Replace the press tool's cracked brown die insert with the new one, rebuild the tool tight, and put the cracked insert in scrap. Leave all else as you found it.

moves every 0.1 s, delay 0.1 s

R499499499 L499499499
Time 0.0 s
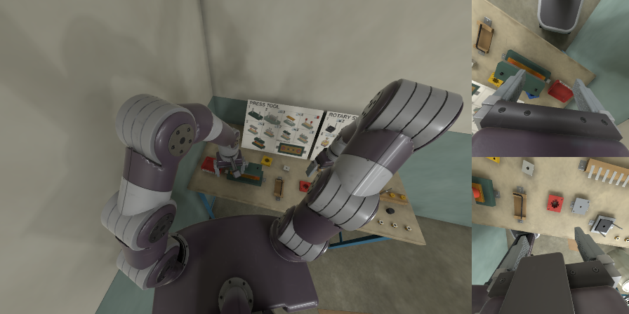C555 R588656330500600500599500513094e560544295 L490656331500600499401500487094e466547291

R499496499 L499497499
R499489499e500491500 L499490499e500491500
R499481499e500482500 L499481498e500482500
R499475499e500477499 L499475498e500477499
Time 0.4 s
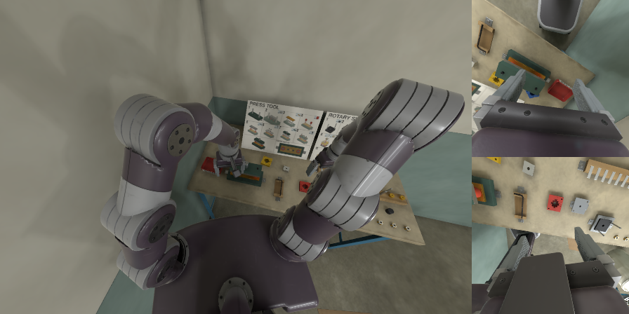C555 R588655330500600500599500513094e560544294 L490655331500600499401499487094e466547291

R499473498e499477498 L499474499e499477498
R499475498e499478499 L499476499e500478499
R499480499e502480502 L499480499e501480501
R499488499e503485504 L500488499e502485504
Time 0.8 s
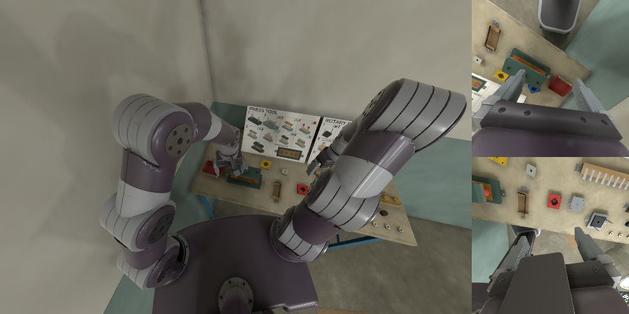C555 R588655330500600500599500513094e560545294 L490655331500600499401499487094e466547291

R499496499
hold
hold
hold
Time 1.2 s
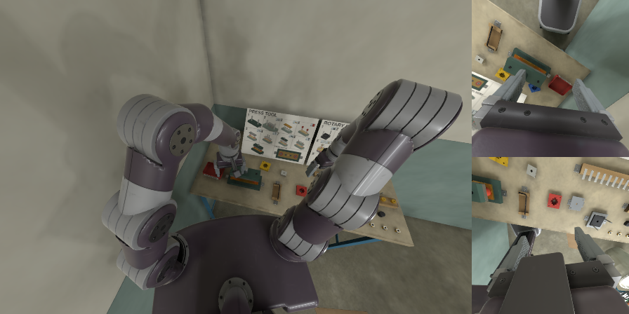C555 R588656330500600500599500513094e560544295 L490656331500600499401499487094e466547291

hold
B500500496
L499499499 B501500484
R500499499 B503500467
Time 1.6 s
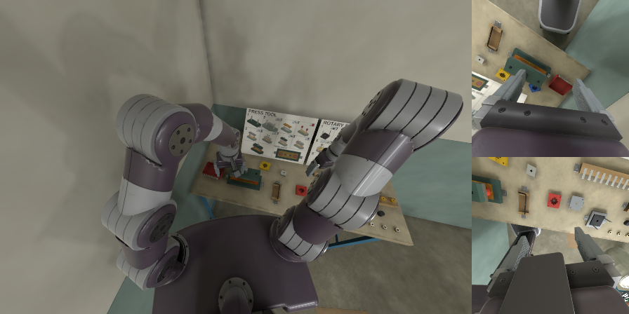C555 R588656330500600500599500513094e561544295 L490656331500600499401500487094e466547291

B505501452
B506501440
B506501433
B506500431
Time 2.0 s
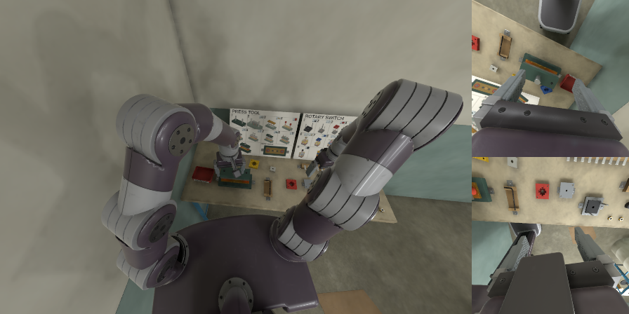C555 R588656330500600500599500513094e561544295 L490656331500600499401499487094e466547291

B506500434
B505500444
B504501456
B502501473
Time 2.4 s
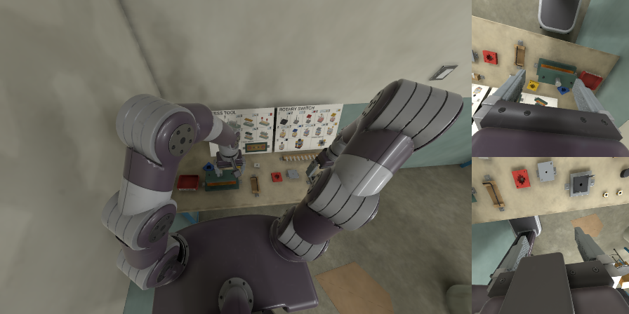C555 R588656330500600500599500513094e560544295 L490656331499600499401499487094e465547291

hold
hold
hold
hold
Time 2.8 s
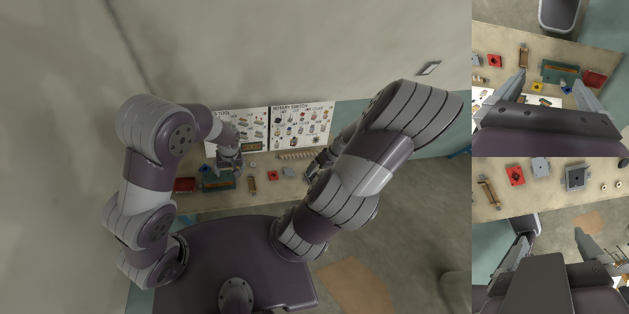C555 R588656330500600500599500513094e561544295 L490656331500600499401499487094e466547291

R489508501500500500460
R477517503500501500460
R465526505500501500460
R458531507500501500479
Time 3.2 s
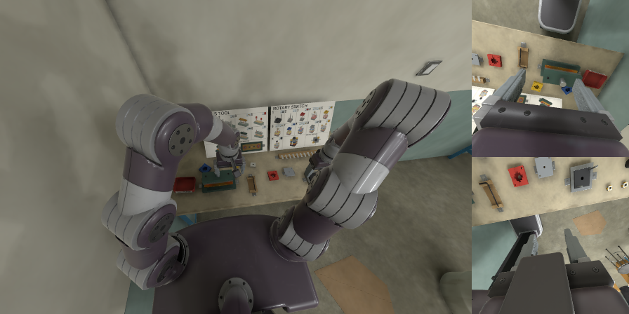C555 R578664333500600499599500512036e559546300 L490656331499600499401499487094e466547291

R455534508
R455534508501501500500
R455535507
R454535507501501501500
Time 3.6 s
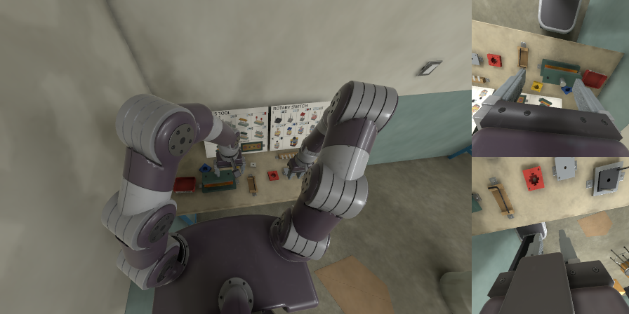C555 R559680337501600499599499510035e553555312 L490656331499600499401499487094e466547291

R454535507
R454535508501501501500
R454534508
R454534508501501500500
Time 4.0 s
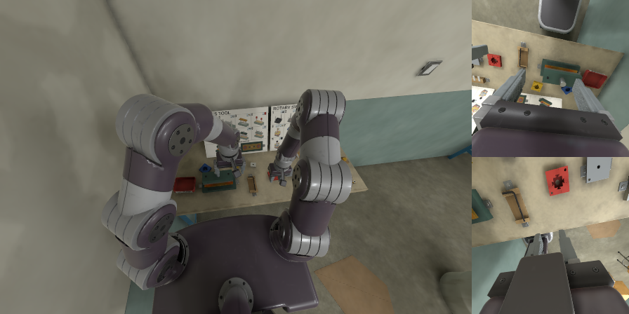C555 R543693340500600500600500509035e541567325 L490656331499600499401499487094e466547291

R455535508
R457535508501501501500
R467534505
R480530502500501501500
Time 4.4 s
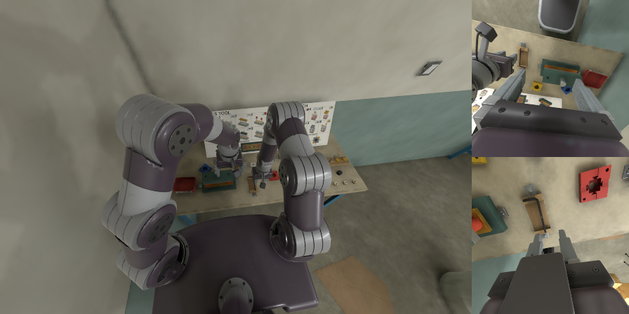C555 R526708343500600500600500508035e528581332 L490656331500600499401499487094e467547291

R491518501
hold
hold
hold
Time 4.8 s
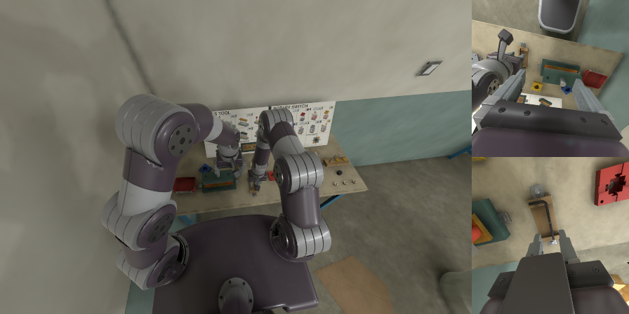C555 R524713344500600499600500507035e526586334 L490656331500600499401499487094e466547291

hold
hold
hold
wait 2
R501507501e499508508 Le499500500
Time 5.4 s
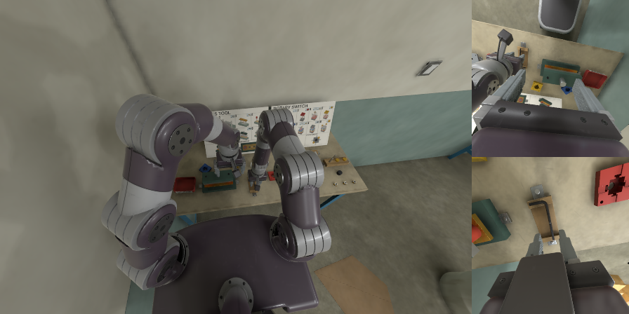C555 R524713344500600499600500507035e526586334 L490656331500600499401499487094e466547291

R501517503501500500500e499517513
R501522502e498521510
R500520501e499520507
R500512499
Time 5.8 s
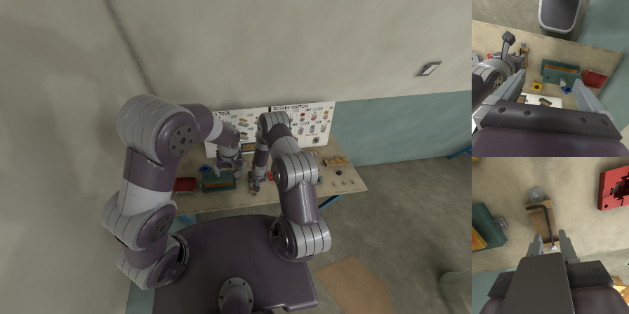C555 R525720345500600500600500507035e525594338 L490656331500600499401499487094e466547291

hold
hold
R500499499500499500465
hold
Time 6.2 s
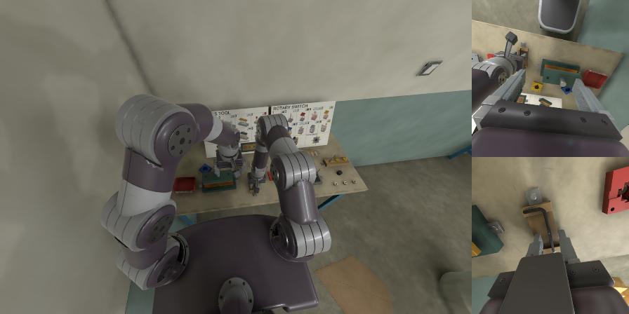C555 R525722345500600500600500507035e525595338 L490656331500600499401499487094e466547291

R500499499500500500500
hold
hold
hold
R499487497493500499500 L494500501500480495460
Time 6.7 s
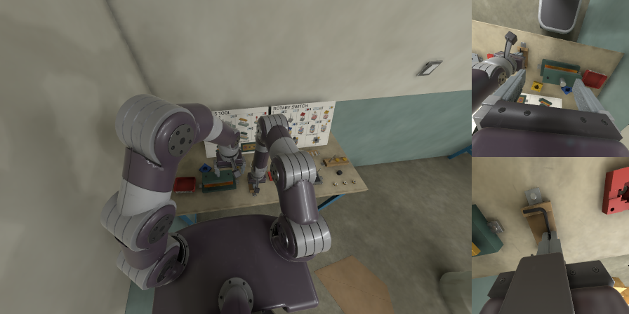C555 R525722345500600500600500508005e526595338 L490656331500600499401499487094e466547291

R499472496487498499500 L489500504499459490460
R492460497485488504500 L485500506498449487460
R482456497488477513500 L485500506496448487500
R474460498496468522500 L485499505493449487500
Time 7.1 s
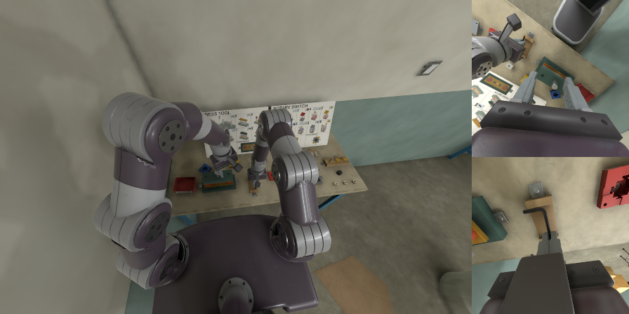C555 R523710344498599484598505519005e527584335 L486656333514599500425511435040e459546291

R471466501504463528500 L486499505491450486500
R471470502510462530500 L487500506489451486500
R470469503515462530500 L486500506486451486500
R470469503519462530500 L486499506484452485500
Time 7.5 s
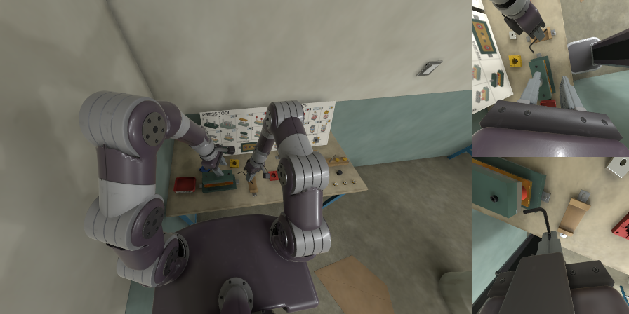C555 R511696345470594483567533566005e532576330 L480656336532595502491506401040e452546294

R470468504522463529500 L486499506482452485500
R468468503525466529500 L486499505479453484500
R466468502527468528500 L486499505477454484500
R464474500524475522500e496499494 L486500506474456484500e489504507
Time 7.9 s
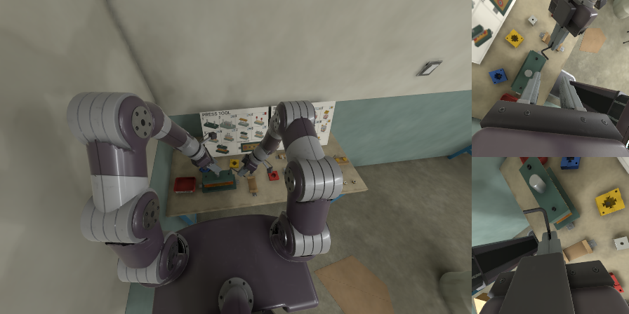C555 R498684346442581489510521597005e534573324 L475656339550586505556472422040e444549298

R463482498517484515500 L488501506473458483500e480512515
R474490497509492509500 L491505507471460483500e481515519
R489495498 L496509507471463484500e484517521
L505513505479475489500e493518518
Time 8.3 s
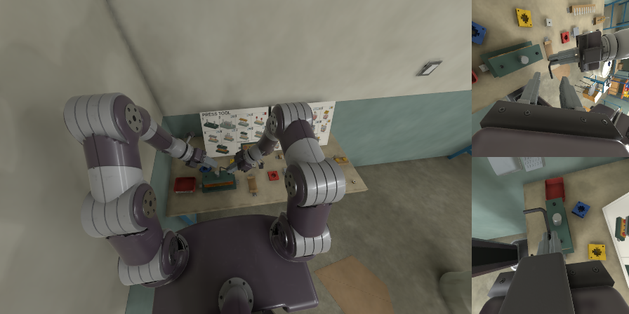C555 R487678346430571492488500599005e531573323 L471658343566575507575435486040e436555305

R501499499 L513515503490487495500e501515516
L512511501497495498500
L505504499500499500500
hold
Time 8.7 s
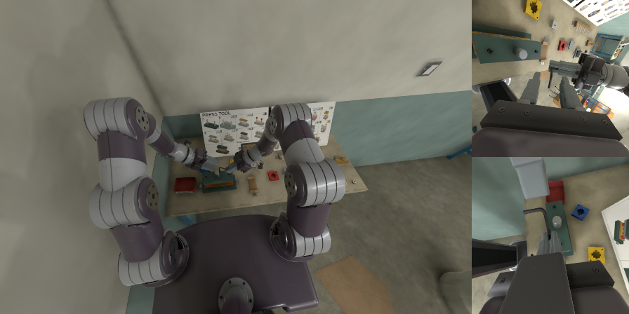C555 R486678346429570492488500599005e531574323 L474663344570571508570429510040e436560310

hold
hold
hold
L501499499
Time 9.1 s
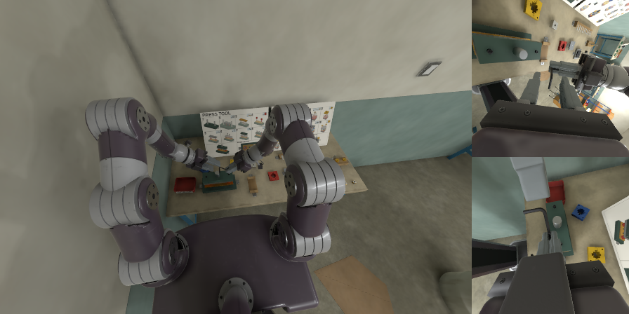C555 R486678346430570492488500599005e531573323 L474663344570571508571430509040e437559310

L502498499
L501498498
hold
hold
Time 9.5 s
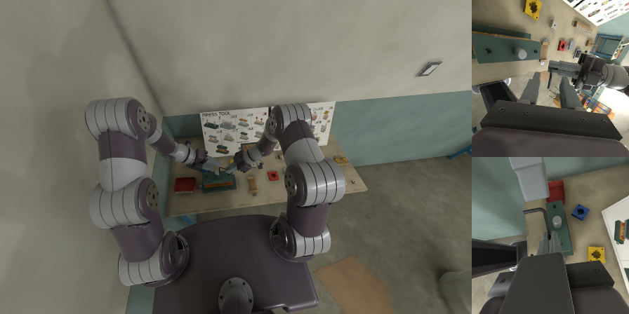C555 R486678346429570492488500599005e531573323 L474663344570571508571430509040e437559309

hold
L506505500
L511509501500500499500
L513511502
L512510502
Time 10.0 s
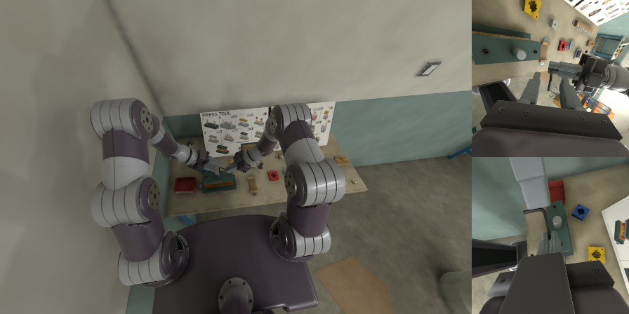C555 R486678346430570492488500599005e531573323 L477666344570571508570429509040e439562312

L508506500
hold
L500499498500500500500
L500499499500500500460
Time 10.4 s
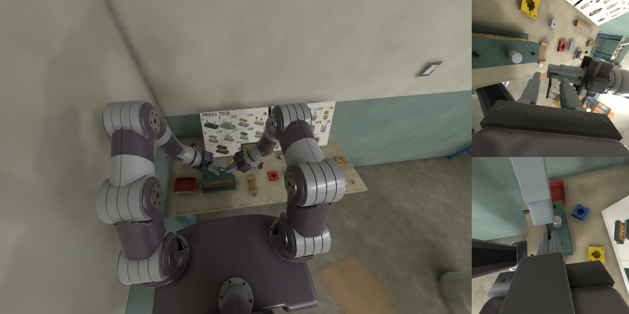C555 R486678346429570491488500599005e531573323 L480668345570571508570429509040e440563313

hold
hold
hold
hold
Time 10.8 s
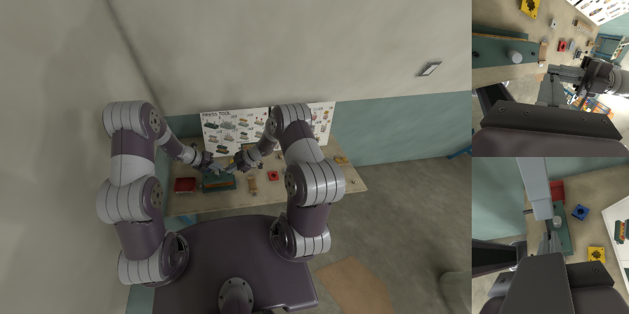C555 R486678346430571492488500599005e531573323 L480668345570571508570429509005e440563313

hold
R500499499500500500525
hold
hold
hold
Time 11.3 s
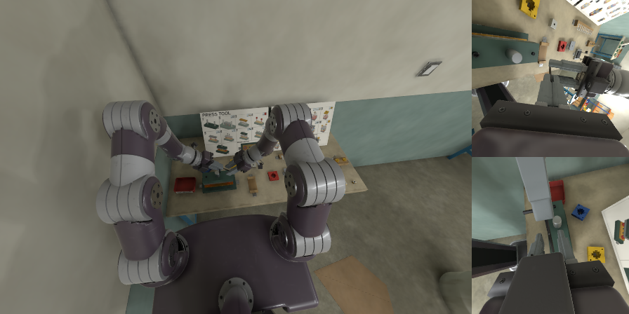C555 R486678346430571492488500599030e531573323 L480668345570571508570429509005e440563313

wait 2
R508491499
R518483501499502499500
R525480503490510496500
R527484504480521493500 L500498498
